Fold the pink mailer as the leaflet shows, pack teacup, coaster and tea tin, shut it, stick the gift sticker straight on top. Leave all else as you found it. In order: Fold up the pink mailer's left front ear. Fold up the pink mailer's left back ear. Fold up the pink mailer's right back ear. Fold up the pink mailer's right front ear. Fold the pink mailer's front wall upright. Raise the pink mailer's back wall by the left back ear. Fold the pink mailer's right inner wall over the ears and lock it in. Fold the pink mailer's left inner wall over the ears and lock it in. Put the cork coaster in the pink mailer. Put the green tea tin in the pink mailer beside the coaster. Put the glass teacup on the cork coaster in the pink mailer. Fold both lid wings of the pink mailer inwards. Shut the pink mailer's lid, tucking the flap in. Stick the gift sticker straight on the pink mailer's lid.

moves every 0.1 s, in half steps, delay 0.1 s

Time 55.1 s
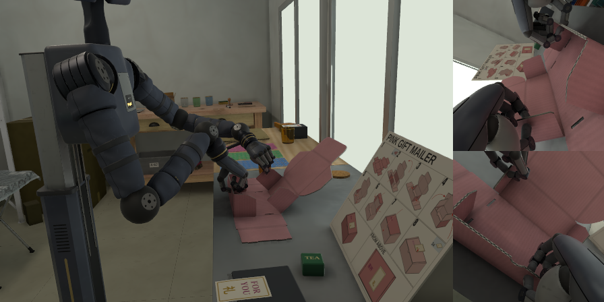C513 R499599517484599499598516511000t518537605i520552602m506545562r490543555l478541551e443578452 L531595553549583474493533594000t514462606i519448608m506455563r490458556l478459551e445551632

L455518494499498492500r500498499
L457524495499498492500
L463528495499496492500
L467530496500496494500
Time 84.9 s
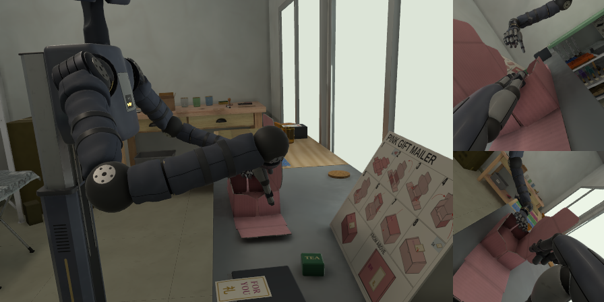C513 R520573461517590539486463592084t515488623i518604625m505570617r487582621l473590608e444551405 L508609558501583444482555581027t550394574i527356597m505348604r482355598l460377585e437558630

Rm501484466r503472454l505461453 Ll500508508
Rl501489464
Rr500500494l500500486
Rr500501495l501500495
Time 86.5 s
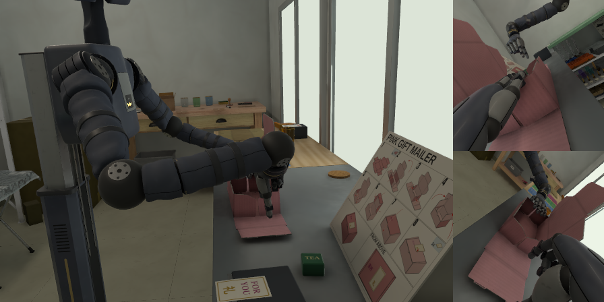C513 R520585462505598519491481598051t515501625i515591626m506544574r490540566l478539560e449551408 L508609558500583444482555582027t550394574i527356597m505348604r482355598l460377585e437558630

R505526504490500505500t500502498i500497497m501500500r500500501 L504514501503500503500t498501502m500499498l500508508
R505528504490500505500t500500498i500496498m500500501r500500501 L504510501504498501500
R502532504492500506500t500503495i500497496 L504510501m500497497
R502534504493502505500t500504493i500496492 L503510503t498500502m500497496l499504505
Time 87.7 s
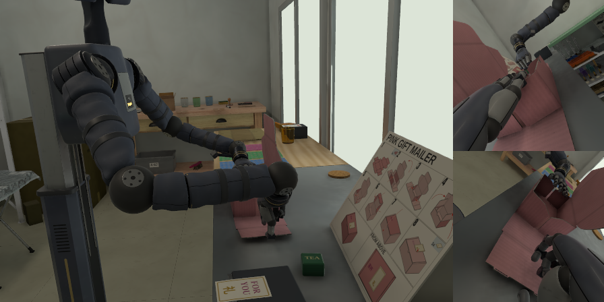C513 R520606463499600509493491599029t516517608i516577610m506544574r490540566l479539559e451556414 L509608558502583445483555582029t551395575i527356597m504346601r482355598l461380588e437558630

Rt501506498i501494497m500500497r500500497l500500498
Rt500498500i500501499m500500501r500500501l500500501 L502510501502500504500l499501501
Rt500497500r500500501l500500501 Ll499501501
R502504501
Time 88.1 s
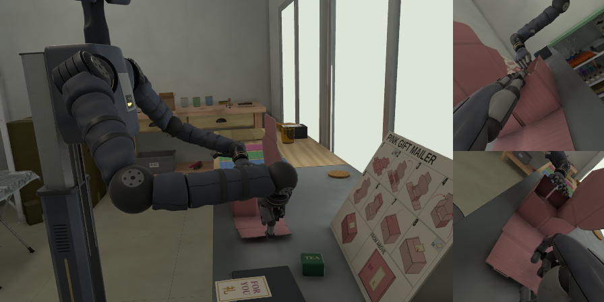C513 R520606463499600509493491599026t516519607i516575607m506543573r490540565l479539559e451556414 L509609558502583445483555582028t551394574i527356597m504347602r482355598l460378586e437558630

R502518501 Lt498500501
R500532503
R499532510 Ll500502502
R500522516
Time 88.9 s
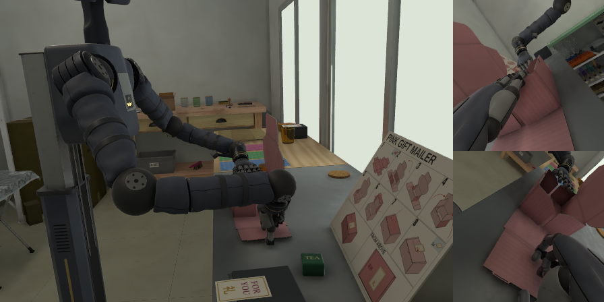C513 R520612467500600509493491599030t516515607i516577607m506544574r490540566l479539559e451558417 L509609558502584445482554582028t551394574i527356597m504347602r482355598l460378585e437558630

R499490517e504494495 Lt498501501
R499476520i500501500e504492493 Lt498501501
R500464518 L499506502t501502501
R499458520500500500500t499503499 Ll500502503
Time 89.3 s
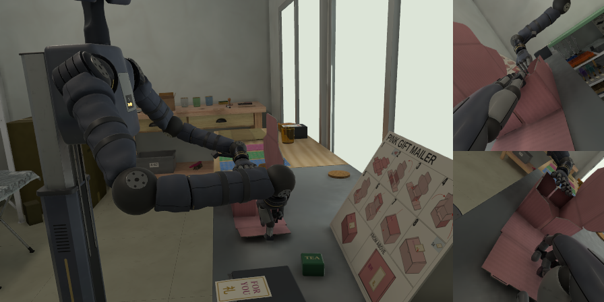C513 R520608469499600509493491599032t516514608i516578608m506544574r490540566l479539559e452557416 L509609558502583445482554582028t550395574i527356597m504347602r482355598l460378585e438558630

R499454526t499504499
R500456528 Lt502501502l501502503
R499474520 L502508501t502501502l501502503
R501492508t499503499 Lt500500501
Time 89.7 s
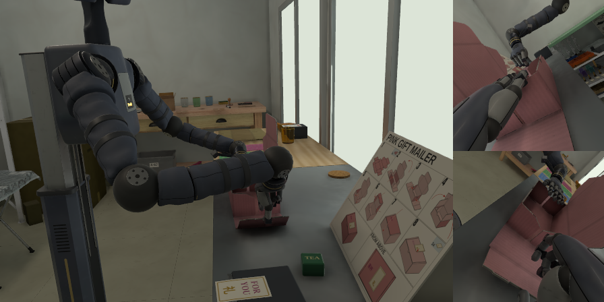C513 R519599473500600509493491599030t516516607i516578608m506544574r490540566l479539559e453555415 L509608558502583445482554582029t554396574i527356597m504347602r482355598l460377585e437558630

Lt495499501
Lt495499501l501505505
Ll500505506
Lt496499501l500504504
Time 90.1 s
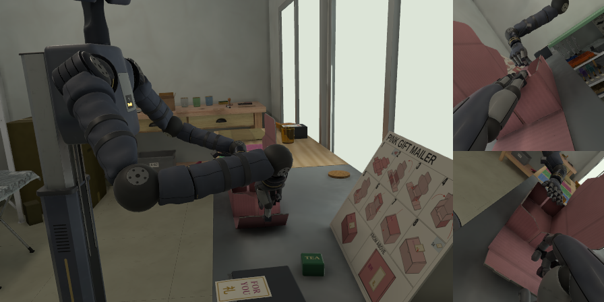C513 R519599473499600509493491599029t516518606i516578608m506544574r490540566l479539559e453555415 L509608558502583445482554582029t553395575i527356597m504347602r482355598l461378587e437558630

Rt500500499 Ll500501501
Rt500500499 Lt498500500l499501501
Rt500499500 Lt500501500l499501501
R500500506 Ll499501501
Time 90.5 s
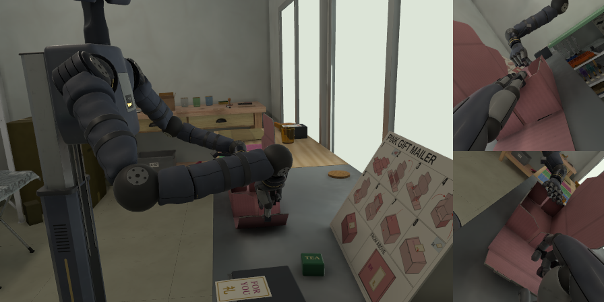C513 R519599473499600509493491599028t516518606i516578608m506544574r490540566l479539559e453555415 L509608558503583445483555582028t551395575i527356597m504347602r482355598l461378586e437558630

R501492511 Lt500500501l498501501
R499482517 L499510502t501500501l498501500
R499476523 L500508503t500500501
R499472526 Lt498500500l499501500
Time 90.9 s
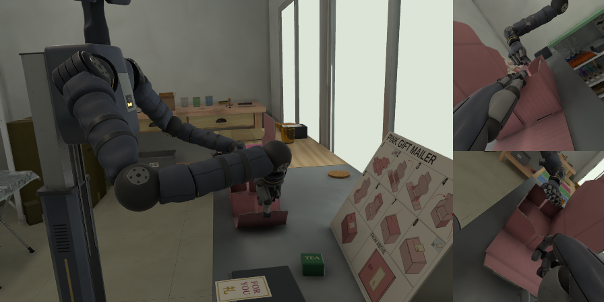C513 R519596475500600509493491599030t516516607i516578608m506544574r490540566l479539559e453555415 L509608558502583445483555582028t553395574i527356597m504347602r482355598l460377585e437558630

R498468530 L502508501t498500500l499501500
R499466533 Lt498500500l499501500
R500464537 Lt497499501l499501499
R501464540 Lt498499501l499501499
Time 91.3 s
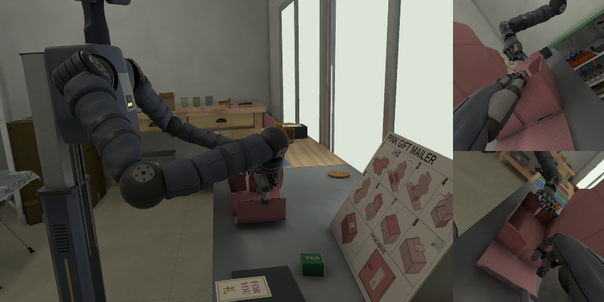C513 R519589481500600509493491599030t516516607i516578608m506544574r490540566l479539559e456554416 L509608558502583445483555582029t552395574i527356597m504347602r482355598l460377586e437558631

R499478526 Lt497499501l500500498
R499492510 Lt500501500l500500498
R502500501 Lt498500500l500499497
Lt501501500l500499496
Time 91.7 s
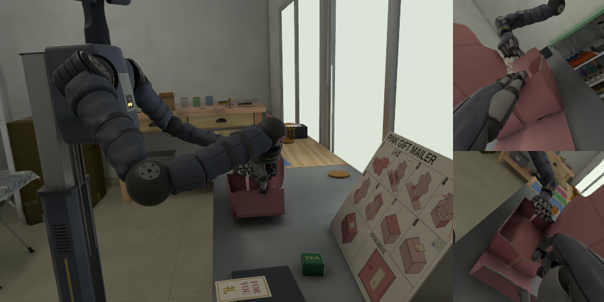C513 R518585486499600509493491599030t516516607i516578608m506544574r490540566l479539559e458554418 L509608558502583445483555582028t551395574i527356597m504347602r482355598l460377585e437558631

Lt499500500
Lt498500501l500498495
Rt499500500 Ll500499496
Lt498500502l501500499
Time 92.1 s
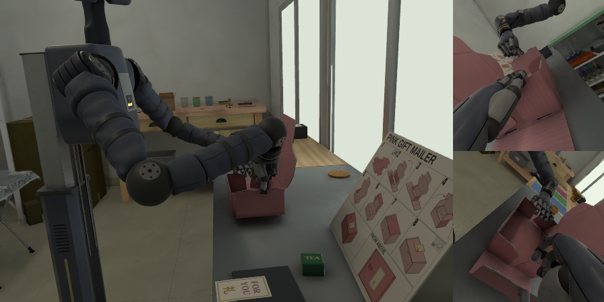C513 R519585486499600509493491599030t516516607i516578608m506544574r490540566l479539559e458554418 L509608558501584445482554582028t551394573i527356597m504347602r482355598l459374579e438558630

Lt498500502l501501501
Ll501501503
Lt499501501
Lt501501501l500502504
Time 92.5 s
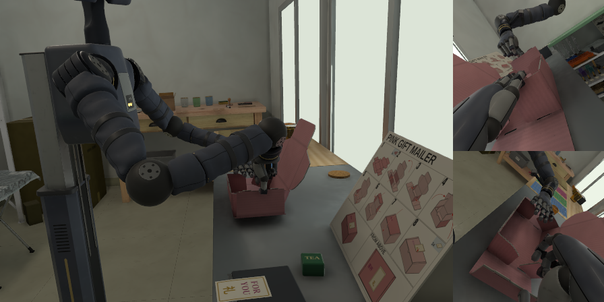C513 R518585486499600509493491599030t516516607i516578608m506544574r490540566l479539559e458554418 L509608558501584445482554582027t550394574i527356597m504347602r482355598l460374579e438558630

Lt502502501
Ll500502504
Rt501500500 Lt500501501l500502504
Lt500501501
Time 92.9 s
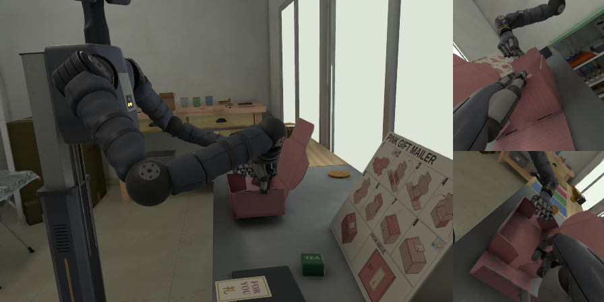C513 R518585486499600509493491599030t515516607i516578608m506544574r490540566l479539559e458554418 L509608558502584445482554582029t552395574i527356597m504347602r482355598l460374581e438558630

Lt501501501
Ll499503504
Lt502501501l499504505
R501494511
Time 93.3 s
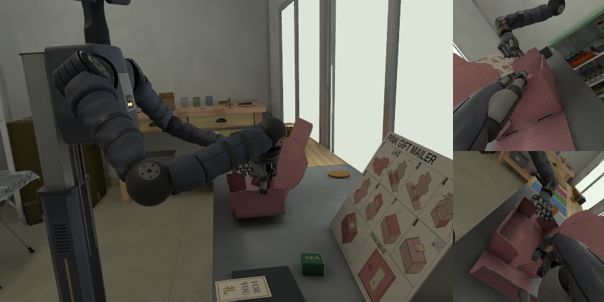C513 R518585486499600509493491599030t516516607i516578608m506544574r490540566l479539559e458554418 L509608558502583445483555582029t553396574i527356597m504347602r482355598l460375582e437558631

R499480533 L499514502t502501501l499505506
R499472554t500501500 L500516503t500500501l499505506
R499470570 L500518503l499506506
R498476577 L502520501t498500501
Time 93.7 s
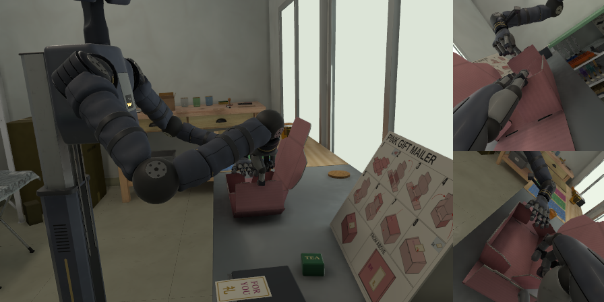C513 R518580494499600509493491599030t516516607i516578608m506544574r490540566l479539559e461554421 L509608558503583445483555582029t555396574i527356597m504347602r482355598l460376584e437558631

R498486580 Lt497500501
R498494577 Lt497500502l498504504
R499502572 Lt499501502
R500512565 Lt499501502
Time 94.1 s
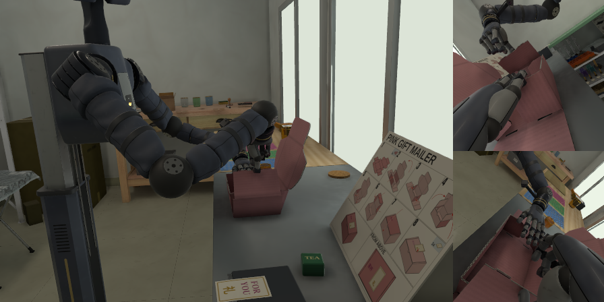C513 R516577511499600509493491599030t516516607i516578608m506544574r490540566l479539559e467555431 L509608558503583445483555582028t552395574i527356597m504347602r482355598l461378586e437558630

R501520561
R501528551
R500534537
R503512515t500499500
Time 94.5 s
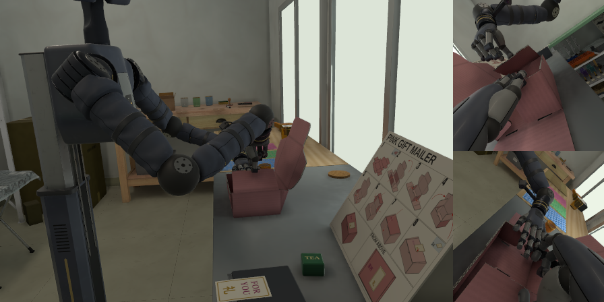C513 R516581523499600509493491599029t516517607i516578608m506544574r490540566l479539559e470557440 L509608558503583445483555582028t551395574i527356597m504347602r482355598l460378586e437558630

R505464488
R504434464
R505438444
R506464437503502497500t500502500i500499500 L500518500t500501502
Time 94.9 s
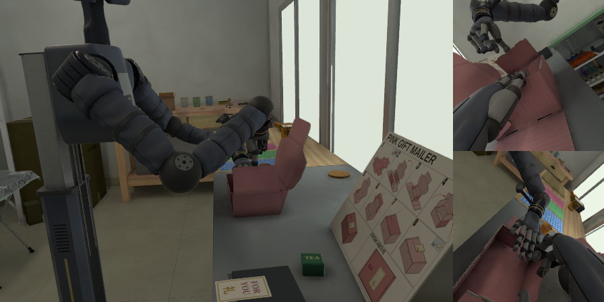C513 R516573519500600509493491599030t516516607i516578608m506544574r490540566l479539559e471555439 L509608558503583445483555582028t551395574i527356597m504347602r482355598l460378586e437558630

R511494441505504491500t500504499i500496499m500500498r500501498l500500499
R512518455510504485500t500501500i500499500m500500499r500501500l501500500 Ll498503505
R510532472514504478500t500501500i500499500m500500501r500500501 Lt499501502
R510538482515506473500i500499500m500500501l500500501
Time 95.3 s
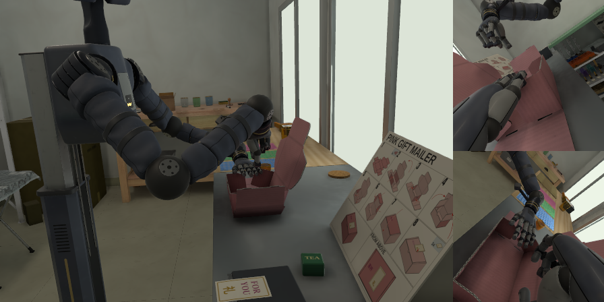C513 R518573508512598516495484599027t516518607i516576608m506544574r490541566l479539559e463557427 L509608558504583444484555582028t551395575i527356597m504347602r482355598l460376584e437558630

R513540485516506472500t500503499i500496499m500500499r500500499l500500499 Ll498505505
R513540485516506472500t500501500i500499500m500500499r499500500l499500500 Ll498504505
R512542486516508472500t501505499i501496499m500500499r500500499l500500499
R512542486516508472500t500500501i500500501m500500501r500500501l500500501 Lt500500501l498505505
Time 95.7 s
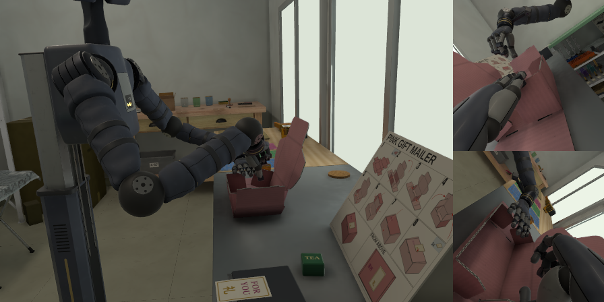C513 R521580505531591526495474597024t516520606i516574607m506544573r490540565l478539559e453561422 L509608558504583444484555582028t550395575i527356597m504347602r482355598l460376584e437558630

R510542488515506473500t500503499i500496499m500500499r500500499l501500499 Ll498505505
R509542489510504479500t500499500i500498500m500500501r500500501l501500501
R507542495506502490500t500501500 Lt500501501l498505505
R504534501t501507498i501493498m500500499r500500499l500500499 Lt501501501l498505506
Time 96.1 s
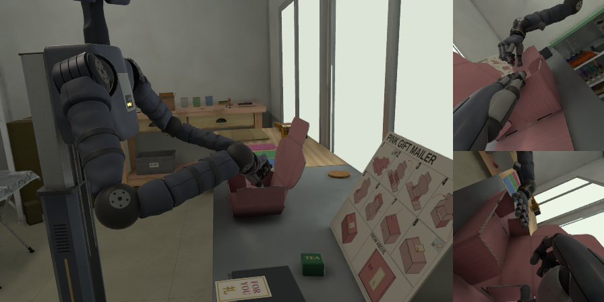C513 R523589502548582532494466594020t516522606i517570607m506544574r490540566l479539559e440567421 L509608558504583445484555582028t550394574i527356597m504347602r482355598l460377585e437558630

R504518501500500500500t500501500i500500501m500500501r500500501l500500499
Rt501505499i501495499m500500499r500500499l500500499 Lt500501501
Rt500499501i499502501m500500501r500500501l500500501 Ll498506506
hold
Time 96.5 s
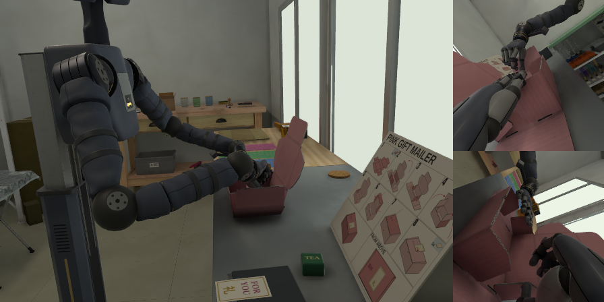C513 R523592503548581533494465594014t517526605i518566606m506544573r490540566l479539559e439568421 L509608558504583444484555582028t551395574i527356597m504347602r482355598l460376585e437558630

R506504500496500502500i500500501
R510510501489500501500t500502500i500496500m500500499r500500499l500500499 Ll498505505
R512514502483500501500t500501500i500500501m500500501r500500499l501500500 Lt501501502
R513514500482500503500t501506499i501496499m500500499r500500499l501500499 Ll498504504
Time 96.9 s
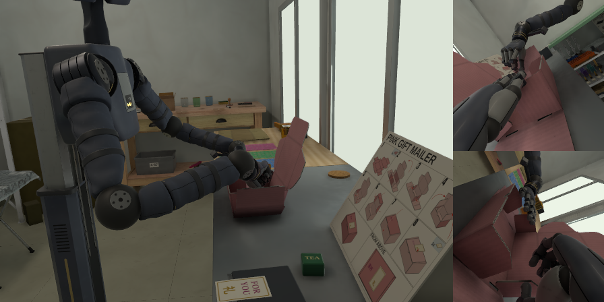C513 R524593502548583528494471595013t517526606i517566607m506543574r490540566l478539559e440567422 L509608558504583445484555582028t550395574i527356597m504347602r482355598l460378586e437558630

R514514502482500503500t500501500i500498500m500500501r500500501l500500501 Lt500501502
R517512501483500501500t500502500i500499500
R516510500483498501500t500503499i500496499m500500499r500500499l500500499
R514508502480498502500t500501500i500498500m500501500r500501500l501500500
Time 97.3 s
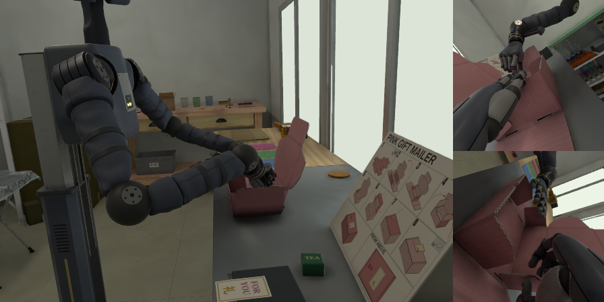C513 R526596502547587517494484599010t517529606i518565607m506543574r490540566l478539560e445566423 L509608558504583445484555582028t551395574i527356597m504347602r482355598l460378586e437558630

R513506503483500501500t500502500r500501500
R509504502t501505499i501495498m500500499r500500499l500500499 Ll498503504
Rt500501501i500498501m500500501r500499500l500500501
Rt501502499i501497499m500499500l500501500 Ll498504504
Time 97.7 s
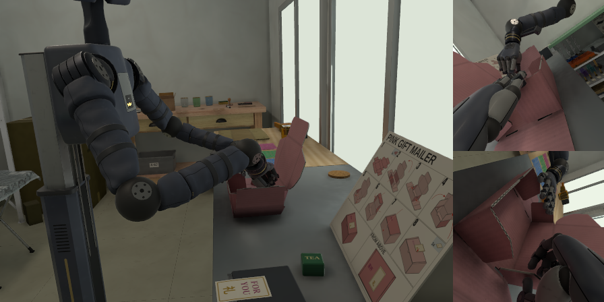C513 R528597502547588509494493600003t517534605i518560606m506544573r490540565l479539559e450565425 L509608558504583444484555582028t551395575i527356597m504347602r482355598l460376584e437558630

Rt501506498i501494498m500500497r500500498l500501498 Lt500500501
Rt501513494i502488494m500500497r500500497
Rt500502502i500497502m500500502r500500501l500499501
Rt499496502i499503502m500500503 Lt499500500l496504504
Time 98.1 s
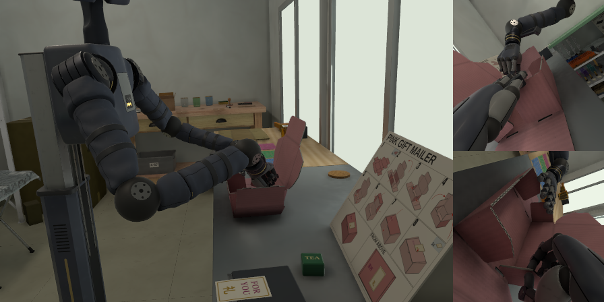C513 R528597502547588509494493600000t518539604i519554605m506543571r490540563l479540557e450565425 L509607558505583444484556582028t552395575i527356597m504347602r482355598l461377585e437558630

Rt500502499i500497499m500500501r500501500l501500500 Lt500501500
Rt501511494i502489494m500500497r500500497l501500497 Ll496504503
Rt502515492i503486492r500500497 Lt499500500l496504503
Rm500500497r500500497l500500497 Ll496504503
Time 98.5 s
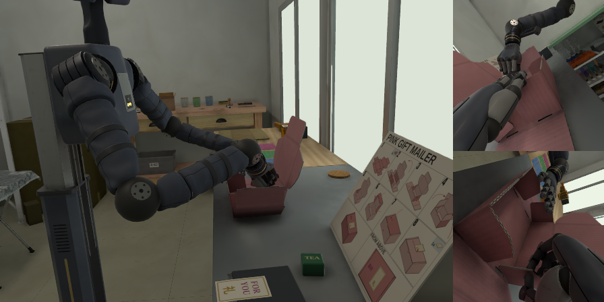C513 R528597502547588509494493600000t518539605i520553606m507543572r490540563l479539557e449565425 L509607558505583444484556582029t551395574i527356597m504347602r482355598l461377585e437558631

Rt502514492i502486492m500500497r500500497 Ll496504503
Ri503486491m500500497r500500497l501501498 Ll496504502
R503506500t502515491m500500497r500500497l501501498 Lt498499501l496504502
R496510499m500500497l500501498 Ll496504502
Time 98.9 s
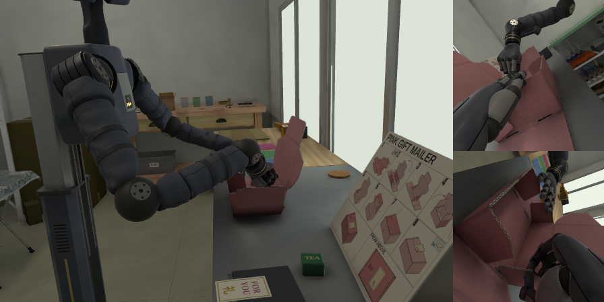C513 R528596502547588509494493600000t517539605i519553607m507543568r491540560l479540554e449565425 L509607558505583444485556582028t551395574i527356597m504347602r482355598l460377585e437558631

R490514499 Ll496503501
R487518500m500500497r499501498l500501498 L507522501t499501501l496503500
R484520500 L512524502t498501501l495502499
R483524499 L513522500t501502502l495501498
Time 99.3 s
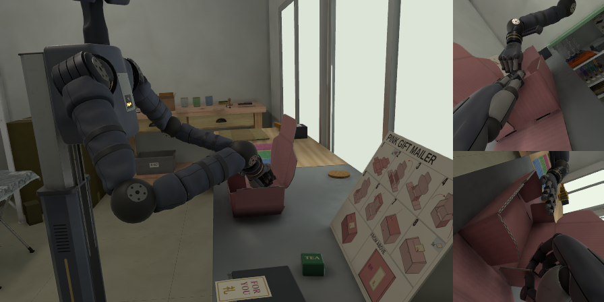C513 R525598502547588509494493600000t517539605i519553607m507543564r490540557l479541552e448565424 L509608558504583445484555582026t548393573i527356597m504347602r482355598l460378586e436558630

R486524498m500501499r500502499l500501499 Lt504503503l496501499
L503514500l499501499
Lt501502504l499500499
Ll499499500
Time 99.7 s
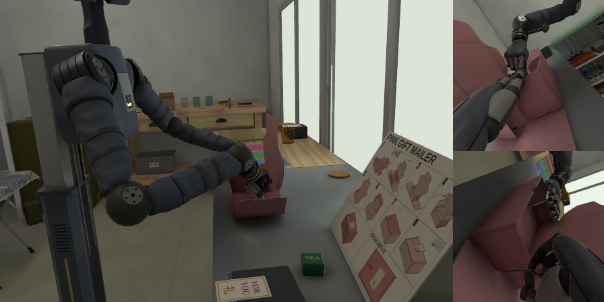C513 R523600502547588509494493600000t517539605i519553607m507544563r490542556l478542551e445566423 L510609558501583445482555582027t550394572i527356597m504347602r482355598l457380584e438559629

Lt499502505l503499501
Lt500503505l502500502
L500514500t501504506l502500502
L497516497t502505506l503500502
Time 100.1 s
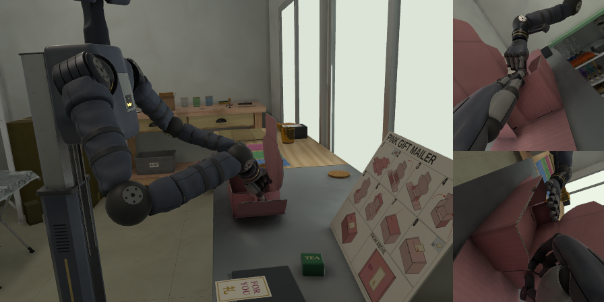C513 R523600502547588509494493600000t517539605i519553607m507544563r490542556l478542551e445566423 L510609558501583445482555582027t551394573i527356597m504347602r482355598l458378584e439559629

Rt502508496i502492495 L497518495t501504505
Rt500501500i500499500 L494522495t500503505
Rt500498500i499501500 L494522495
Rt499497500i497503500 Lt500502505
